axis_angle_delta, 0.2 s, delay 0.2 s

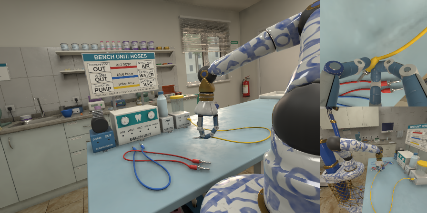R 427 -106 61, 2 12 -99, -97 23 1, 5, tips 0 -14 144, 5 8 143, -4 7 143. Base. Camera -29 306 299, 89 -43 -16, -45 -88 -12

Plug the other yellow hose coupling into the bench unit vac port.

position: 4.3 4.2 3.4; rotation: -0.02 -0.02 -1.00 14.4; gripper: 4.2; thumb: 0.0 3.5 -2.6; index: -3.3 -2.4 -3.8; middle: 3.3 -2.4 -3.9
base: 0.0 0.0 0.0
